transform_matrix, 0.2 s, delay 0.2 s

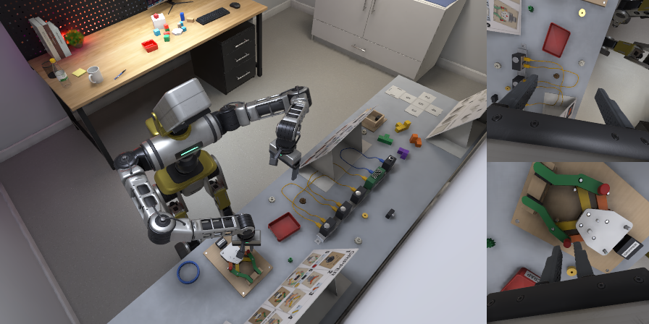R 451 29 76, 0 1 -100, -57 -82 -1, 21. L 370 260 348, 0 0 -100, -98 -18 0, 95. Base. Camera 918 -231 1303, -54 31 -78, 55 83 -5
right matrix: 0.820 -0.572 0.004 0.451 -0.572 -0.820 0.006 0.029 0.000 -0.007 -1.000 0.076; gripper: 0.021
left matrix: 0.180 -0.984 -0.002 0.370 -0.984 -0.180 -0.001 0.260 0.001 0.002 -1.000 0.348; gripper: 0.095
base: 0.000 0.000 0.000

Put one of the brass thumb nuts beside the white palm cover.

right matrix: 0.820 -0.572 0.005 0.448 -0.572 -0.820 0.007 -0.027 0.000 -0.009 -1.000 0.126; gripper: 0.028
left matrix: 0.180 -0.984 -0.002 0.370 -0.984 -0.180 -0.001 0.260 0.000 0.002 -1.000 0.348
